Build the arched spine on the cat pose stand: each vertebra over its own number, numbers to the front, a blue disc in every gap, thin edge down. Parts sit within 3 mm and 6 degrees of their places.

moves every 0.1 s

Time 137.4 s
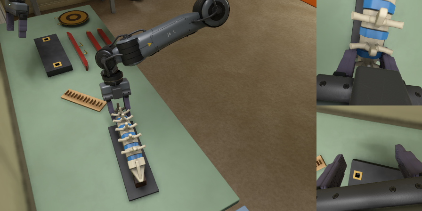C547 R348654502478591465425507566094e411601586 L466679405512593465406500467049e541601448

hold
L500498500
L499495502
L498489505
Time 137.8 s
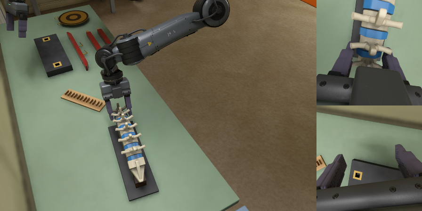C547 R348654502478591465425507566094e411601586 L466678406512593465406500467055e542601449

L498482508
L497474510
L496467512499500501500
L496463514499501504500
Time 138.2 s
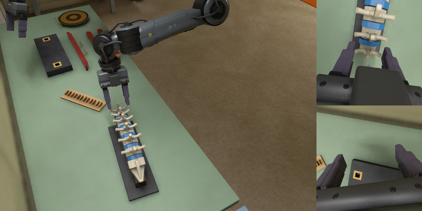C547 R348654502478591465425507566094e411601586 L465667410511593465406499467053e543603455

L498461514499502508500
L502459514498502512526
L507458515497502514500
L510460515497503514500
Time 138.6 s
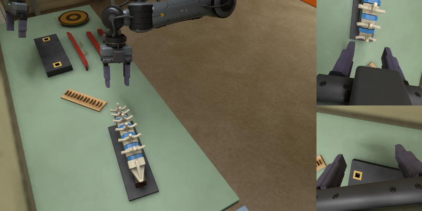C547 R348654502478591465425507566094e411601586 L465651416497593463406485470053e552601467

L511467514498503512500
L510476512499502509500
L507484509499501505500
L504490505499500502500e504497510
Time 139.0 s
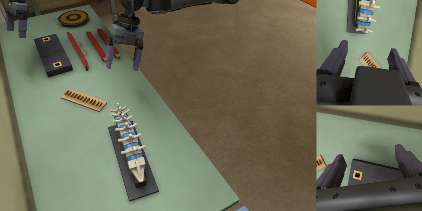C547 R348654502478591465425507566094e411601586 L470637422481590461409469474079e561597482

L503495501e500500505
Le499500502
hold
hold
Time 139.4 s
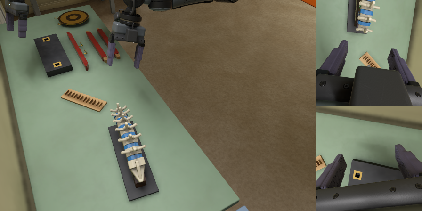C547 R348654502478591465425507566094e411600586 L471636422480590460409468474079e560597483

R500500500
hold
hold
hold
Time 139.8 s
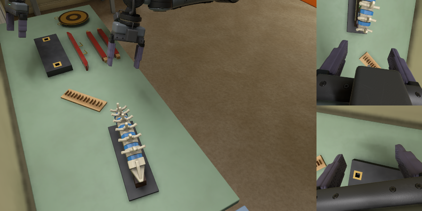C547 R348654502478591465425507566094e411601586 L471636422480590460409468474079e561597483

hold
hold
hold
hold
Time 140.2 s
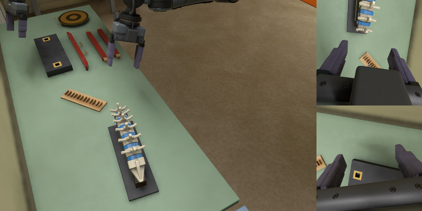C547 R348654502478591465425507566094e411601586 L471636422480590460409468474079e561597483

hold
hold
hold
hold
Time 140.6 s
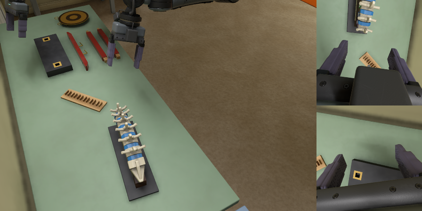C547 R348654502478591465425507566094e411601586 L471636422480590460409468474079e561597483

done
